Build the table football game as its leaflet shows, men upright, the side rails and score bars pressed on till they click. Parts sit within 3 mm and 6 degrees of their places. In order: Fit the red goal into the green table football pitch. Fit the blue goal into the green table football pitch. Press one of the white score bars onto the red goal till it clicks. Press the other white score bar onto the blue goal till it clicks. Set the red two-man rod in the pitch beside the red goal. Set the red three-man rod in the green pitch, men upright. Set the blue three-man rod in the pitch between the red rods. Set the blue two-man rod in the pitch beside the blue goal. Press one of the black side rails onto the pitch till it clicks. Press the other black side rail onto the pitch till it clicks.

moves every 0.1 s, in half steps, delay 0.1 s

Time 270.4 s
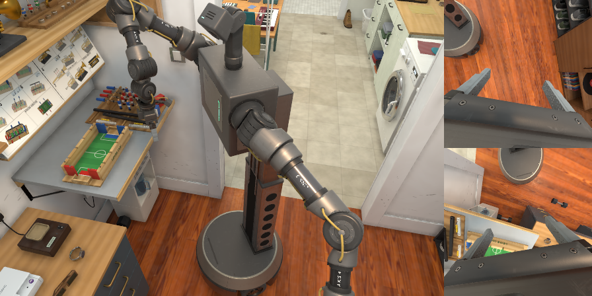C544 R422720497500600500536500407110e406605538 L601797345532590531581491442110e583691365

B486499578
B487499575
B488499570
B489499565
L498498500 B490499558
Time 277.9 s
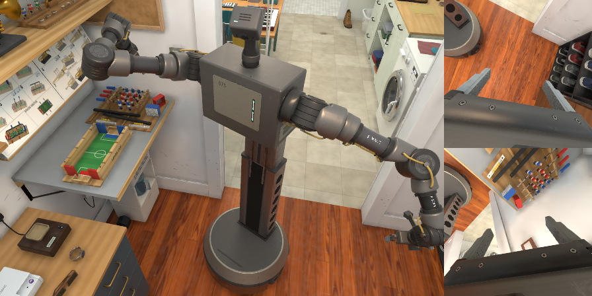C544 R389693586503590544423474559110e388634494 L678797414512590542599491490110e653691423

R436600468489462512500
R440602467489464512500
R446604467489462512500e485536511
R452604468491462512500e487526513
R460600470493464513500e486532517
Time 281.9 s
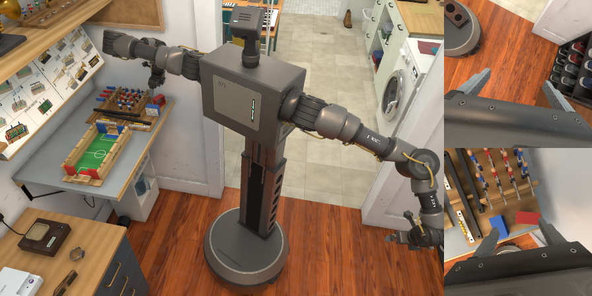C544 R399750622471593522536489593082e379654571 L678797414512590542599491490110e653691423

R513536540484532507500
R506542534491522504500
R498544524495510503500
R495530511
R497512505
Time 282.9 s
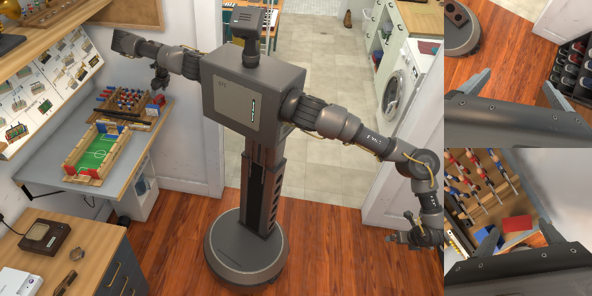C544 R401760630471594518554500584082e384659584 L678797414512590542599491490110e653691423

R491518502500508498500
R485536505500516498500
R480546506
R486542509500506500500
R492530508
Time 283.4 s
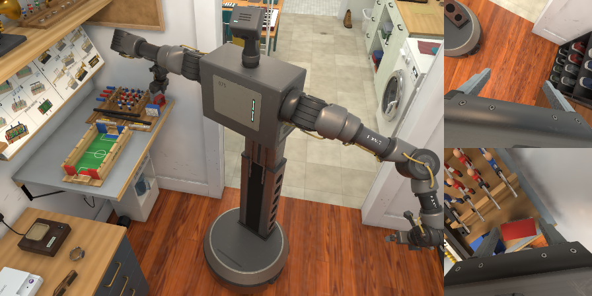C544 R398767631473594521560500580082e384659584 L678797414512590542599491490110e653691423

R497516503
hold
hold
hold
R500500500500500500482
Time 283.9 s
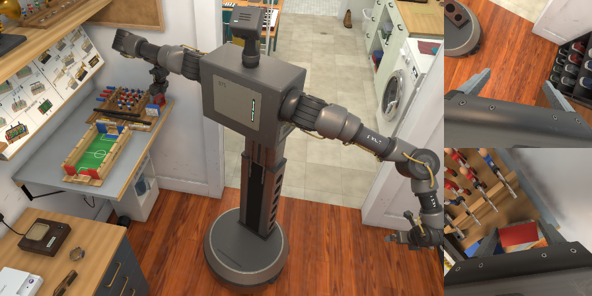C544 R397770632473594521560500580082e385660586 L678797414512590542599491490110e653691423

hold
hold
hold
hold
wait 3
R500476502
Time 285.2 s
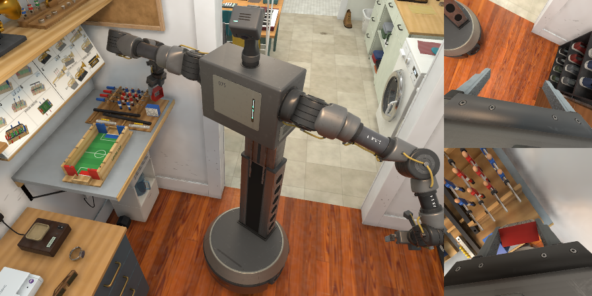C544 R396753629473594521559499581069e382656578 L678797414512590542599491490110e653691423

R455460411506468499500
R452484406508462500500
R452498406508460500500
R454500407509460498500
R456500409509462498500
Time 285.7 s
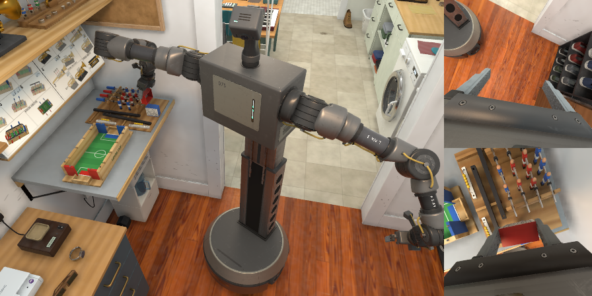C544 R385746607467593518532493595069e376649558 L678797414512590542599491490110e653691423

R456500409508462500500
R455500405506460499500
R455500405506460499500
R455500405508460500500
R456500407508460500500
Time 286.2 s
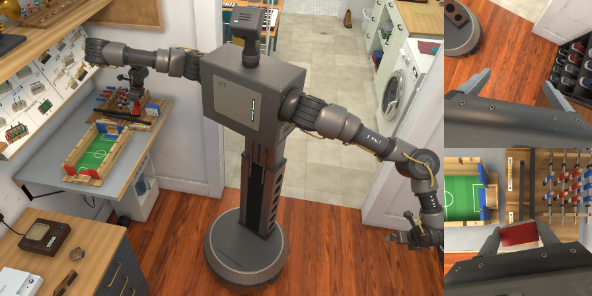C544 R374746583463592512498486599069e374645535 L678797414512590542599491490110e653691423

R457500405506460499500
R455500403504460499500
R455498405504460499500
R455498405504460499500
R455500403502460499500
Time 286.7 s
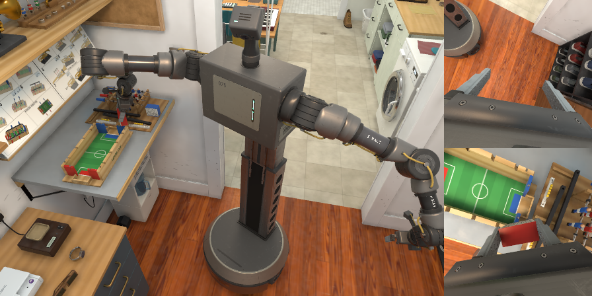C544 R362746559460592503464481591069e378644512 L678797414512590542599491490110e653691423

R456500401502460499500
R455500403500460498500
R457500404499460498500
R457500404499460496500e521494464
R459500404497460495500
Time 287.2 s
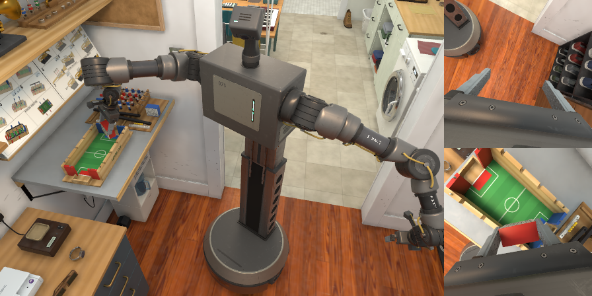C544 R351746534464593491434481572069e385644494 L678797414512590542599491490110e653691423

R459500404496460493500
R460500406496460493500
R460500406494460490500
R462500407494462490500
R462500407493462488500
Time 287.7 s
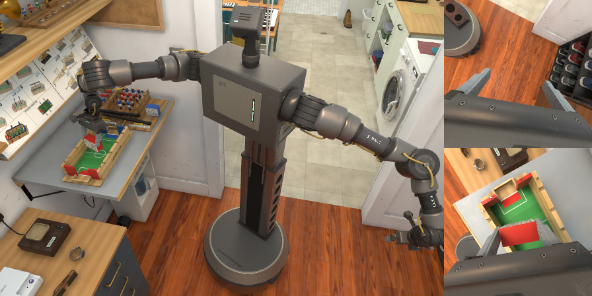C544 R341746510476594476411489545069e388644489 L678797414512590542599491490110e653691423

R462500407493464488500
R461504404492470490500e482518523
R460510406494478492500
R470520429495488495500
R481528459
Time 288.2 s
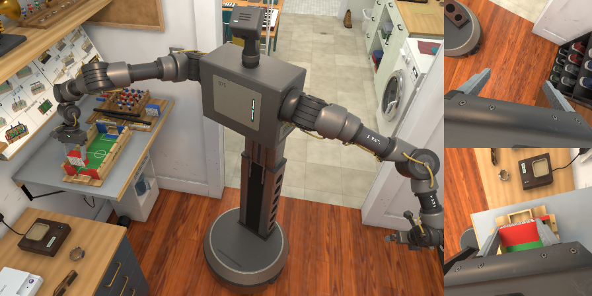C544 R331748486493594467402499521069e386649492 L678797414512590542599491490110e653691423

R490522481
R497512495
hold
R501500502500498500500
hold
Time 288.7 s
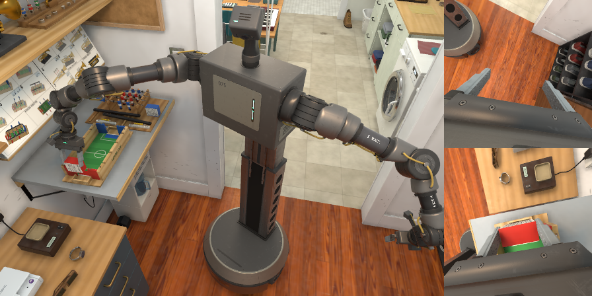C544 R330752482493594466402500520069e384653493 L678797414512590542599491490110e653691423

hold
R503504503504502509500
R509504506508502516500
R509504504507500514500
R506506501
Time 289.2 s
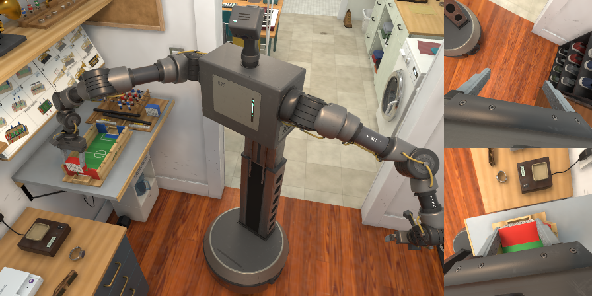C544 R331752483487594469402493520069e387653488 L678797414512590542599491490110e653691423

R502508500501500502500
R502510500
R500512502500500498500
R498520501499500496500
R495534503496500489500
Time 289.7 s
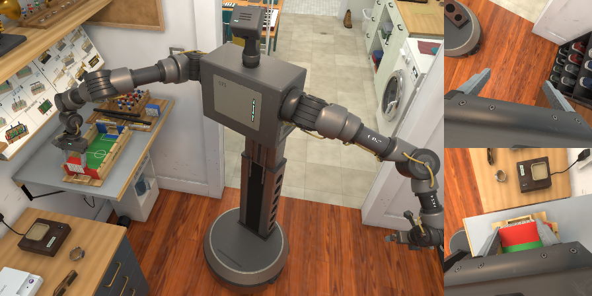C544 R331753483486594470402492520069e388653486 L678797414512590542599491490110e653691423

R493546504493500486500
R493556511492500490500
R494562515494500499500
R499566520e496554501
R503562523e502562490 L498496501
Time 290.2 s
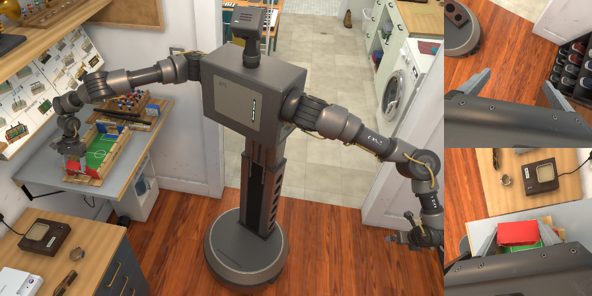C544 R330759481493592462402501520074e383660494 L679798414512590542599491490110e653691423

R503558523512498501500e508556483 L498496501
R503554521516498500500e511546480
R503552523515498499500e510536486
R503546523e506532491
hold
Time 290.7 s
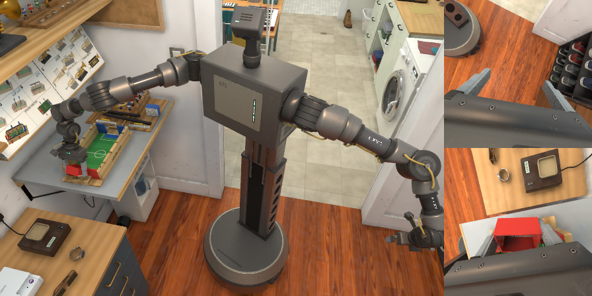C544 R330765479494594467402501521075e384668492 L679798413512590543599491490110e653691423

hold
hold
R501514521 L499496506
hold
hold
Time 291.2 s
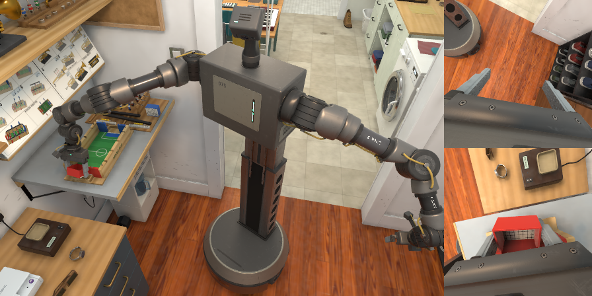C544 R330768482493595468402500521073e384670492 L678797413512590542599491490110e653691423

hold
R502508511 L501498504
R502502511
R504482511
R504454509
R505420505
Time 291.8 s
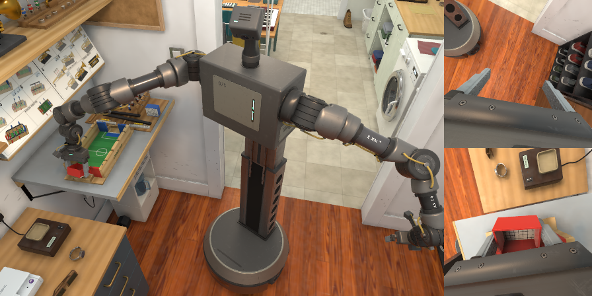C544 R330767482493595469402500520073e385669491 L678797414512590542599491490110e653691423

R510408500500506500500
R521424499500518498500
R531452497500530498500
R533474500500538498500
R532488503500540500500 L498500500
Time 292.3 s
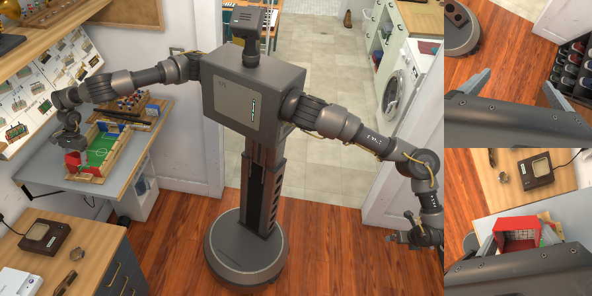C544 R334749483490595469405500531073e390654484 L679797414512590542599491490110e653691423

R532496505500540500500e533476463 L498500500
R532498505500538500500e535474465
R532498503500538500500
R534500502502540500500
R541500499500540500500
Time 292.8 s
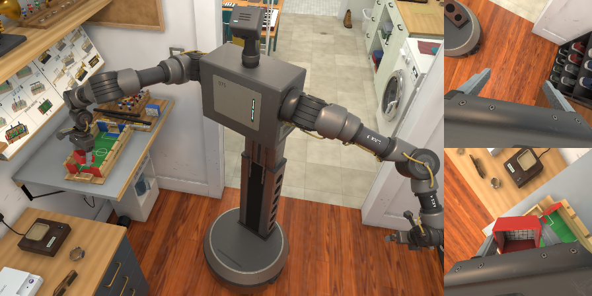C544 R342748484480595474421500562073e399648474 L678797414512590542599491490110e653691423

R558502499500534498500
R582502501500522498500
R599510499500510500500
R594532492499502504500 L500500500
R572550484494500507500
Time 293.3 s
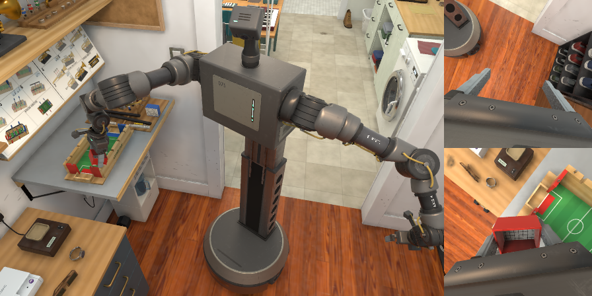C544 R359748484474595480438500579073e412645463 L678797414512590542599491490110e653691423

R535548482486498515500
R506536485479498526500e492542498
R490524489476500531500e483542504
R490518491474500531500
R490514489474500531500
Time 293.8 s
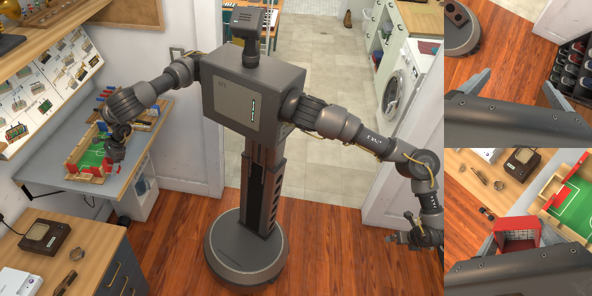C544 R368758480460586469438500579073e415656459 L678797414512590542599491490110e653691423

R492512490476500531500e492570506
R490512489476500531500e501584502
R488512489476500531500
R488512491474500531500e501592513
R488518491474500531500e499594520
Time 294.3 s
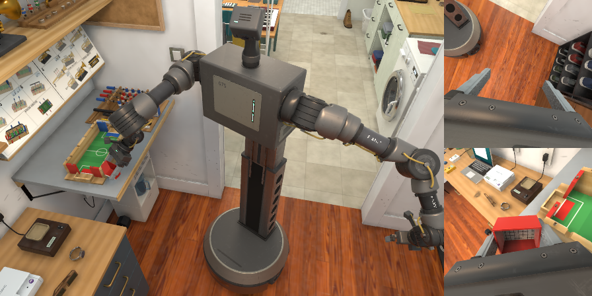C544 R366761477439564453438499579073e413673460 L678797414512590542599491490110e653691423

R486530489477500529500
R487538487479500526500
R487540487488500516500
R490536489
R494520492
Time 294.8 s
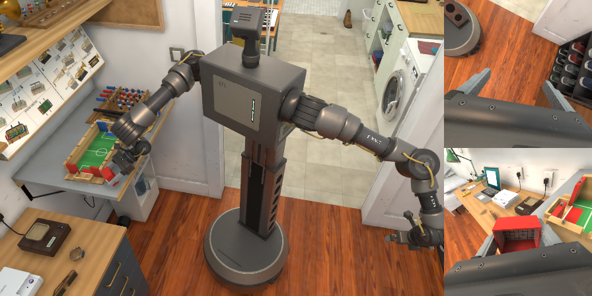C544 R363769474427539444438500579073e407689469 L678797414512590542599491490110e653691423

R499508498
hold
hold
hold
hold
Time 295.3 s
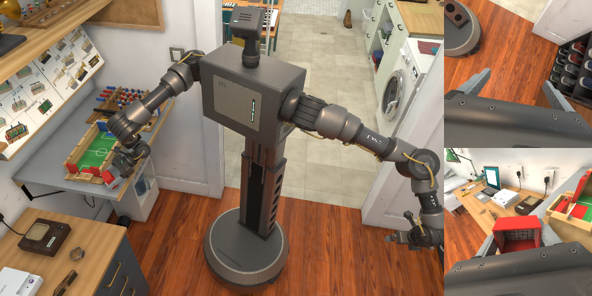C544 R362772474428539443438500579073e403689472 L678797414512590542599491490110e653691423

R500506498503494507500
R504510499507488516500
R507512497510486519500
R507510497510490517500
R502510500507494512500
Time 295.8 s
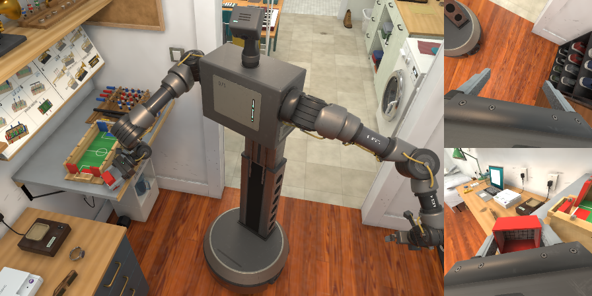C544 R362773473428536440434492574073e407694471 L678797414512590542599491490110e653691423

R500512502503498505510
R500508502500500500508
hold
hold
hold
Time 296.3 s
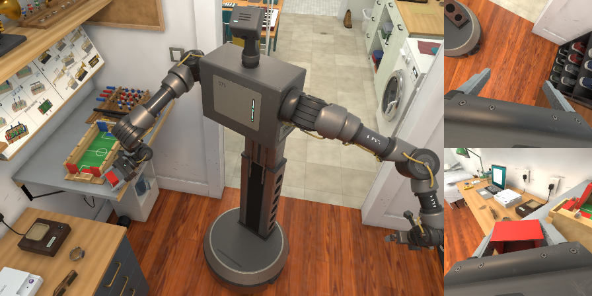C544 R363775473428534439432486572081e406696472 L678797414512590542599491490110e653691423

hold
hold
R500490502506500491500
R503480503511502480500
R505476505517504473500
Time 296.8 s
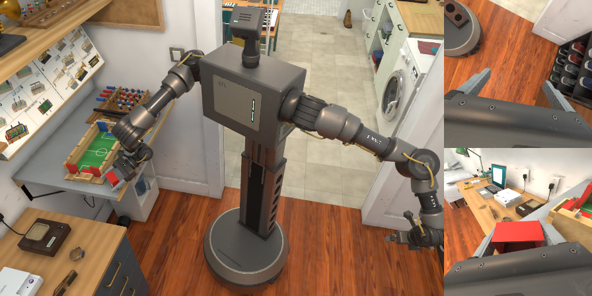C544 R363775473429536440432486572081e406694472 L678797414512590542599491490110e653691423

R509484504518502467500e473404494
R507486504518504465500e499394477
R509488506520506466500e529408457
R508486510522506466500e539436456
R510484511522506466500e547456458
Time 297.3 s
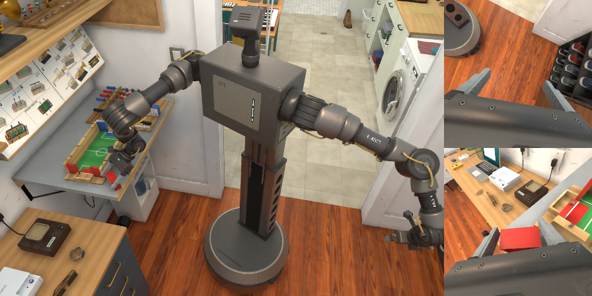C544 R365771474440562449432494573081e406673466 L678797414512590542599491490110e653691423

R510484511522508466500e555470460
R508486510522508466500e548478464
R510486509522508466500e536474478
R510482509522508468500e519462488
R510480509521506472500e509456496
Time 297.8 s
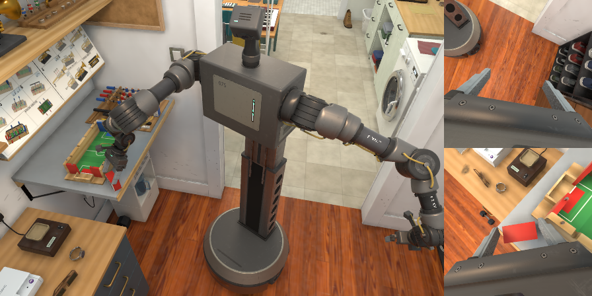C544 R367767477460585467435499576081e417664457 L678797414512590542599491490110e653691423

R510478509515504479500
R507484506509502488500
R503494503
hold
hold
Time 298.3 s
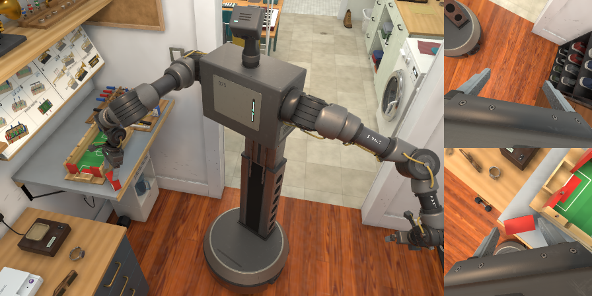C544 R369763478473594479438500578081e418657457 L678797414512590542599491490110e653691423

hold
R494518499500502498500
R491536496
R487546493
R488542491
R491528494
